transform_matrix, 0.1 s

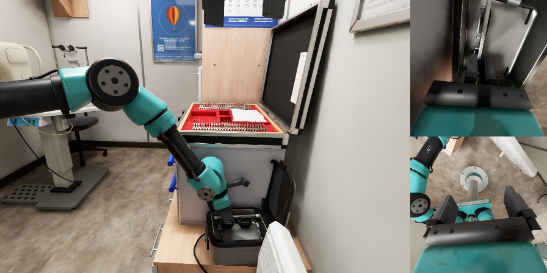R 550 -191 1193, 0 0 -100, 0 -100 0, 94. L 771 -17 609, 27 -21 -94, -64 -77 -1, 9. Camera 268 -407 1127, 66 67 -33, 71 -70 1
right matrix: 1.000 0.000 0.000 0.550 0.000 -1.000 0.000 -0.191 0.000 0.000 -1.000 1.193; gripper: 0.094
left matrix: 0.719 -0.639 0.275 0.771 -0.603 -0.769 -0.210 -0.017 0.346 -0.014 -0.938 0.609; gripper: 0.009

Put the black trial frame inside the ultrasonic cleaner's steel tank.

left matrix: 0.719 -0.639 0.275 0.771 -0.603 -0.769 -0.210 -0.017 0.346 -0.015 -0.938 0.604; gripper: 0.000
